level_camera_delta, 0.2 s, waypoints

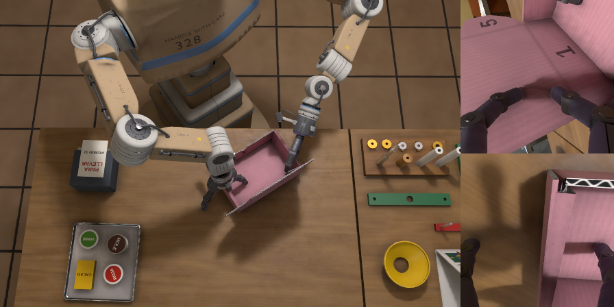R -12 1284 282, 6 98 -17, 84 4 54, 126, tips 0 -74 146, 0 75 146. L 172 1177 340, -33 42 -85, 25 90 35, 31, tips 0 24 146, 0 -24 147. Base. Camera 2103, 0 95 31, 100 0 0

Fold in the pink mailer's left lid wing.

R498507500497501505492t500500500i500489504 L504501489500496501503t500500500i500497501 B500500500
